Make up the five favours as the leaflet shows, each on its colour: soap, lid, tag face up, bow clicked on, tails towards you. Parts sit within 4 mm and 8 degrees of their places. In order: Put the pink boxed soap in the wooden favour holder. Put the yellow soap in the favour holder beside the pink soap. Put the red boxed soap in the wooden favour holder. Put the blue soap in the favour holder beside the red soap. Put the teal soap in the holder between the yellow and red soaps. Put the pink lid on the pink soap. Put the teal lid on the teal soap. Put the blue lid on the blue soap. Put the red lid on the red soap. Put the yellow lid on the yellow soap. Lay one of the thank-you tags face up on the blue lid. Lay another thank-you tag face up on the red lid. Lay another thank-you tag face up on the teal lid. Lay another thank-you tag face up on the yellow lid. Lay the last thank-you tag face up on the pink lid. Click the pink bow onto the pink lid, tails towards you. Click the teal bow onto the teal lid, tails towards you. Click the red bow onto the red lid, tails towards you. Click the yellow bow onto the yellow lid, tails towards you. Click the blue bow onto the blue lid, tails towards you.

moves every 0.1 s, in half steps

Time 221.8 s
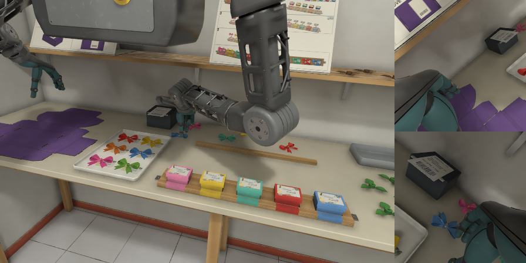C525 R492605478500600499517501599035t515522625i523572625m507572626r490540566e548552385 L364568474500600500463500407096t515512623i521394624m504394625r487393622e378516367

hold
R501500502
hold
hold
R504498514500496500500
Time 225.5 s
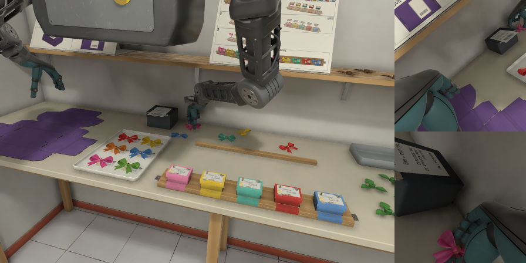C525 R501615522500600500468500595034t515522625i523571625m507571626r490540566e549541422 L364568474500600500463500407096t515512623i521394624m504394625r487393622e378516367

Rt500505500i500496500m500494500
Rt500505500i500496500m500494500
Rt500505500i500496500m500494500
Rt500505500i500496500m500494500
Rt500504500i500496500m500494499
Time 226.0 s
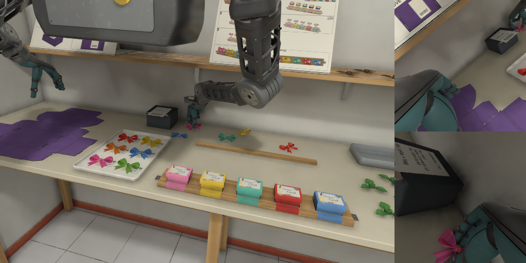C525 R501615522500600500468500595017t515530625i523565625m507561626r490540566e549541422 L364568474500600500464500407096t515512623i521394624m504394625r487393622e378516367

Rt500505500i500496500m500494499
Rt499505500i500496500m499496500
Rt499506500i500499500m499500500
Rt500507499i500501500
R500502500t500509499
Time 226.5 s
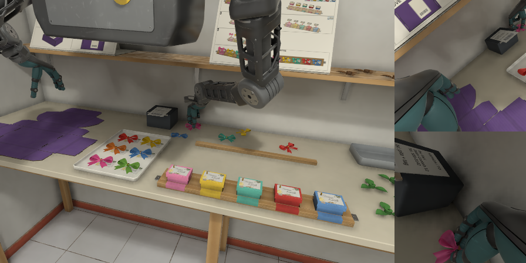C525 R501615522500600500468500595012t515534625i524563626m506559626r490540566e549541422 L364568474500600500463500407096t515512623i521394624m504394625r487393622e378516367

Rt500509499
hold
Rt500508497i500496499m500496498r500500499
Rt501513495i499493498m500493497r500500497
Rt502519492i499490497m500490495
Rt502519492r500500497
Rm499490496r500500497
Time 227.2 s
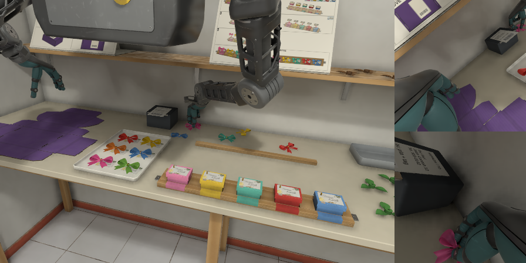C525 R501615522500600499468501595008t515538625i524562625m507559625r490541563e549541422 L364568474500600500464500407096t515512623i521394624m504394625r487393622e378516367

Rt501518493r500500497
Rr500500497
Rr500500497
hold
Rr500501497
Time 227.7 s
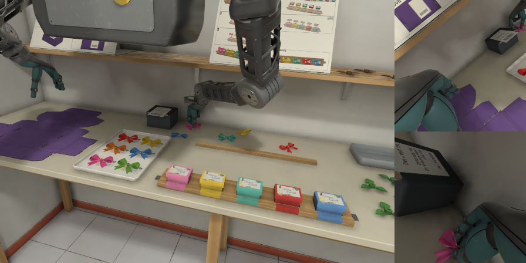C525 R501615522500600500468500595008t515538624i524562625m506559626r490541559e549541422 L364568474500600500463500407096t515512623i521394624m504394625r487393622e378516367

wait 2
Rr500501499
hold
R500500500
R498486494
R498474482500502500500
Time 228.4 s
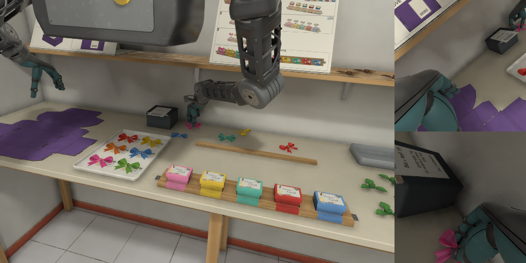C525 R501614522500600500468500595007t515538624i524562625m506559626r490542556e550541422 L364568474500600500464500407096t515512623i521394624m504394625r487393622e378516367

R496470460500506500500
R493474436500510500500
R489476415500512500500
R488480403500514500500
R489484396498516501500
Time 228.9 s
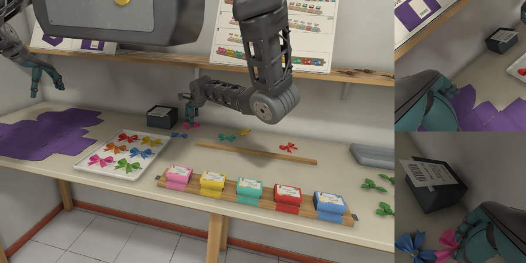C525 R499607504500600500477500597007t515538624i524562625m506559626r490542556e555546406 L364568474500600500463500407096t515512623i521394624m504394625r487393622e378516367

R486486393498516501500
R485486394500516500500e512510414
R486486395500516500500t502517494m499490495r499501499
R487486394500514500500
R486486393500514500500
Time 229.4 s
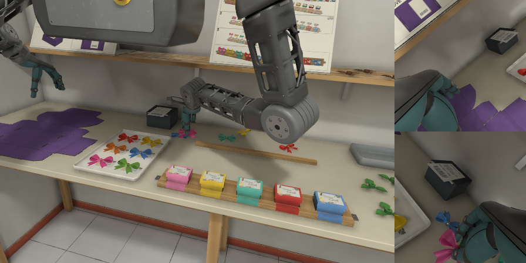C525 R495602473499600500493500600008t515537625i524562625m506558625r489543555e558548382 L364568474500600500463500407096t515512623i521394624m504394625r487393622e378516367

R486488393499516498500
R486488395497516499500e499486420
R486490395498516501500e500480422
R487490394500516500500e499478420
R487492390500516500500e497474421
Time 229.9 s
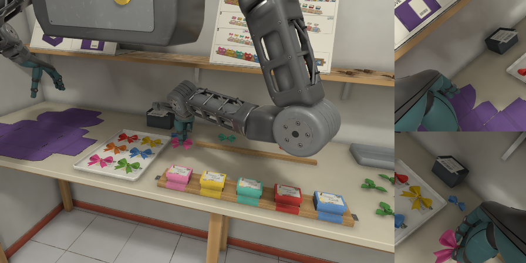C525 R491599444499600500508500600008t515537625i524562625m506558625r489543555e557544359 L364568474500600500464500407096t515512623i521394624m504394625r487393622e378516367

R486492393500514500500e498470426
R488494399499514498500e497468431
R488496406499514498500e498468440
R489500419500512500500
R492504434500510500500
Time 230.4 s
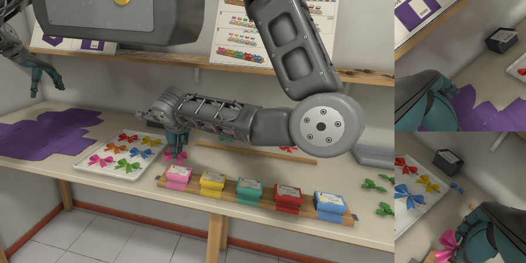C525 R489597421499600500519500598008t515537625i524562625m506558625r489543555e557536342 L364568474500600500463500407096t515512623i521394624m504394625r487393622e378516367

R494504454
R495502470500504500500
R499502487
R500502496
hold
hold
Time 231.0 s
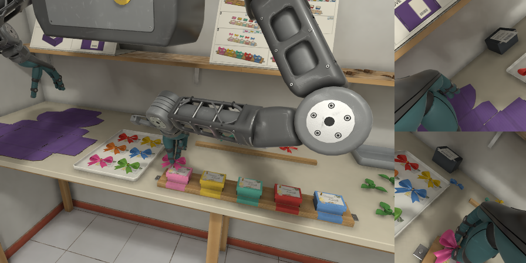C525 R488598414499600500523500597007t515537625i524562625m506558625r489543555e557533338 L364568474500600500463500407096t515512623i521394624m504394625r487393622e378516367

R501506502493496500500
R499512503487494499500
R499512503488496500500
R498512501493498500500
R502512499
